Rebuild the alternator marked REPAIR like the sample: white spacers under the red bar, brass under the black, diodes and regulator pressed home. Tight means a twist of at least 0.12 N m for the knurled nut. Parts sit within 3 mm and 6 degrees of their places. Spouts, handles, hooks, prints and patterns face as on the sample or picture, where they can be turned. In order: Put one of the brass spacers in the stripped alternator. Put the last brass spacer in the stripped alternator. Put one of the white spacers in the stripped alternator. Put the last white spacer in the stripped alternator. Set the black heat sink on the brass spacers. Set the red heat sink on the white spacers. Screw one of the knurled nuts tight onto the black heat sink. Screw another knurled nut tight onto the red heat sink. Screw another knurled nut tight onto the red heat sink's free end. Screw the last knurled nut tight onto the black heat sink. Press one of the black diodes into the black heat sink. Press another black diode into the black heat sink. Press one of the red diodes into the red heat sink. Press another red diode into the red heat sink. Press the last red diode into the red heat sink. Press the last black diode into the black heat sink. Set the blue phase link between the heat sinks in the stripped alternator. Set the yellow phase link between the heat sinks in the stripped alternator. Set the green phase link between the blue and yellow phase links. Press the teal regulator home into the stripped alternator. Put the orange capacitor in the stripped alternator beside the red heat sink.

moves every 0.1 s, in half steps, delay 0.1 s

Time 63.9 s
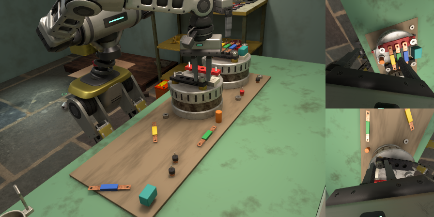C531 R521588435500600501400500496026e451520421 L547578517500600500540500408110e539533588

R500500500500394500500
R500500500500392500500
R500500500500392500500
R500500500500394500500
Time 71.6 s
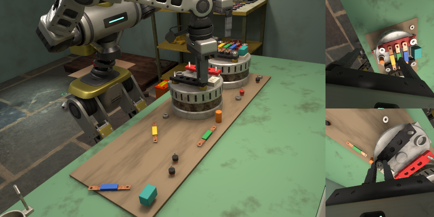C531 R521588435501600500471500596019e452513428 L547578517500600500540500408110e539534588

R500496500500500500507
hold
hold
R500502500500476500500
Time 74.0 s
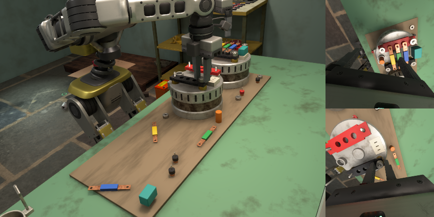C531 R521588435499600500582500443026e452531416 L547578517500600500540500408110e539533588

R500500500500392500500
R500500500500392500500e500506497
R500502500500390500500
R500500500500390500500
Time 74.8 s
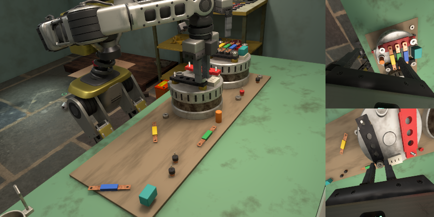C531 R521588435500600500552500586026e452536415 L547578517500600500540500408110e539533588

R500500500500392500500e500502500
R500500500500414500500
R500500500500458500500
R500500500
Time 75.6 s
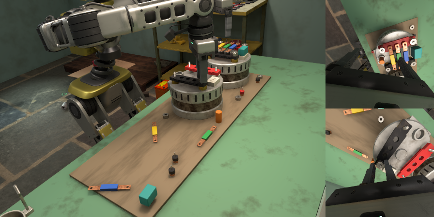C531 R521588435501600500485500599019e452536414 L547578517500600500540500408110e539534588

hold
hold
R500500500500500500493
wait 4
R501502498
hold
hold
hold
R501502498500544500500
R501502498500588500500
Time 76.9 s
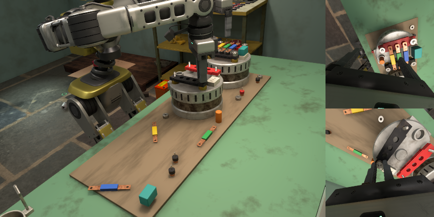C531 R521588435501600500488500599019e452536415 L547578517500600500540500408110e539534588

R501502498500606500500
R501502498500608500500
R501502498500608500500
R501502498500608500500e499486504
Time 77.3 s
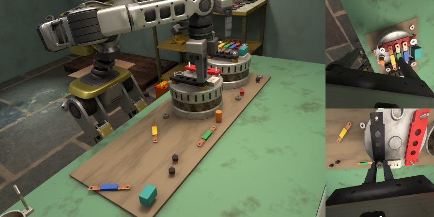C531 R521588435500600499569501573019e452535415 L547578517500600500540500408110e539534588

R501502498500608500500
R501502498500608500500
R501502498500608500500
R501502498500608500500
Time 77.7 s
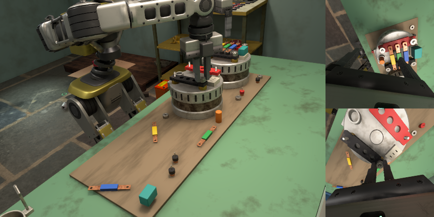C531 R521588435499600499599501512019e452532416 L547578517500600500540500408110e539534588

R500502500501608498500
R500500500501608498500e497484503
R500500500500608500500
R500500500500606500500
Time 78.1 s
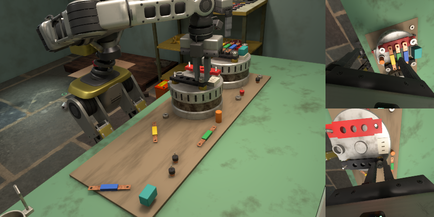C531 R521588435499600500577500437019e452530417 L547578517500600500540500408110e539533588

R500500500500606500500
R500500500500606500500
R500500500500606500500
R500500500500606500500e496480507
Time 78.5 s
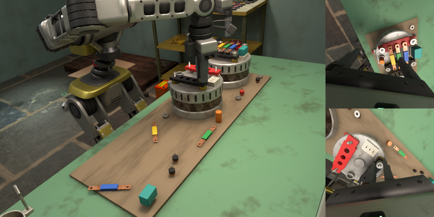C531 R521588435500600500509500400019e452527417 L547578517500600500540500408110e539533588

R500500500500606500500
R500500500500606500500
R500500500500608500500
R500500500500608500500
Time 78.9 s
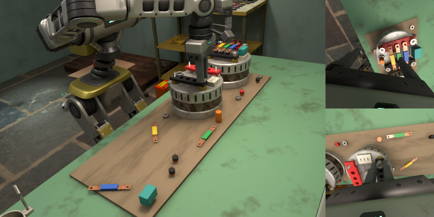C531 R521588435500600500435500424019e451524419 L547578517500600500540500408110e539533588

R500500500500606500500
R500500500500606500500e500478513
R500500500500606500500
R500500500500606500500
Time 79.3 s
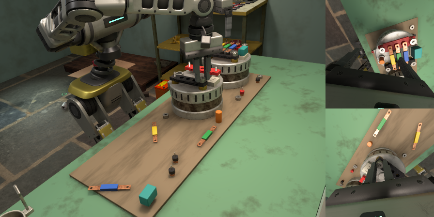C531 R521588435500600500400500493019e451520422 L547578517500600500540500408110e539533588

R500500500500606500500
R500500500500606500500
R500500500500606500500
R500500500500600500500
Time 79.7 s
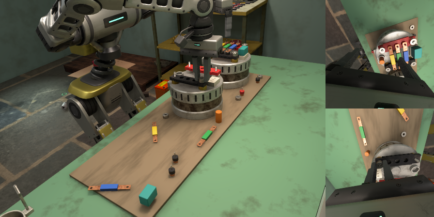C531 R521588435500600500432500573019e452516424 L547578517500600500540500408110e539533588

R500500500500562500500
R501500498500522500500
hold
hold
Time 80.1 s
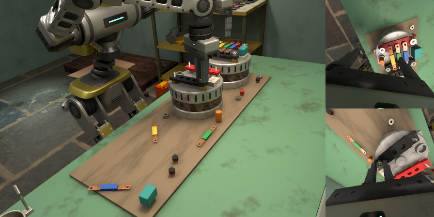C531 R521588435500600500455500589019e452515426 L547578517500600500540500408110e539533588

R500500500500500500510
R500500500500500500507
hold
hold
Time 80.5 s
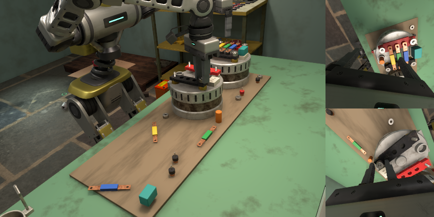C531 R521588435500600500455500589026e452515426 L547578517500600500540500408110e539533588

R500500500500476500500
R500500500500434500500
R500500500500404500500
R500500500500396500500e497514487
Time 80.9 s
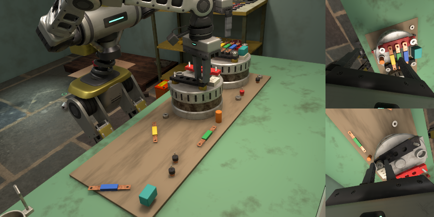C531 R521588435500600500429500571026e452517424 L547578517500600500540500408110e539533588

R500500500500394500500
R500500500500394500500
R500500500500394500500
R500500500500394500500
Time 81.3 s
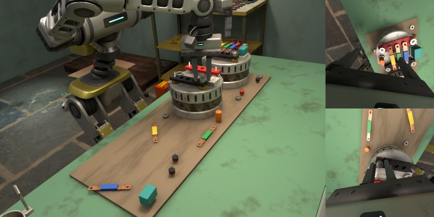C531 R521588435500600500401500489026e451521421 L547578517500600500540500408110e539533588

R500500500500394500500
R500500500500394500500
R500500500500394500500
R500500500500394500500e499510494
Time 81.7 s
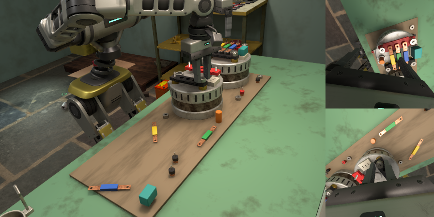C531 R521588435500600500438500422026e452525419 L547578517500600500540500408110e539533588

R500502500500394500500
R500500500500394500500
R500500500500394500500
R500500500500394500500
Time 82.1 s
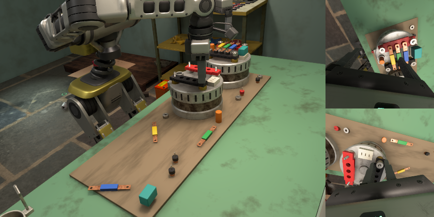C531 R521588435499600500512500401026e452528417 L547578517500600500540500408110e539533588

R500500500500394500500
R500500500500394500500
R498500499500394500500
R500502500500394500500e500508497
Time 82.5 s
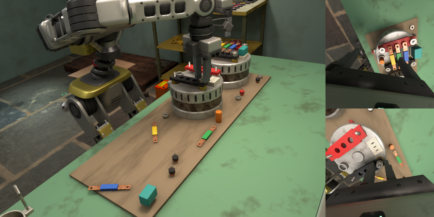C531 R521588435499600500579500439026e452531416 L547578517500600500540500408110e539533588

R500500500500418500500
R500498500500460500500
R500500500
hold
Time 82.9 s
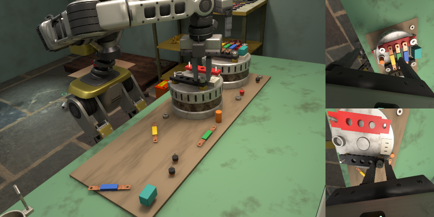C531 R521588435500600500596500473026e452531416 L547578517500600500540500408110e539533588

R500500500500500500488
R500500500
hold
hold
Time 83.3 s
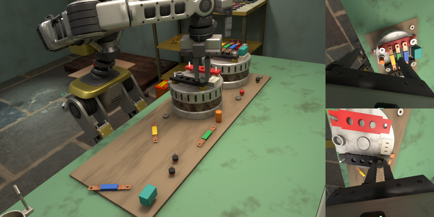C531 R521588435500600500596500473019e452532416 L547578517500600500540500408110e539533588

hold
R500500500500502500493
hold
R500500500500500500500
hold
R500500500500522500500
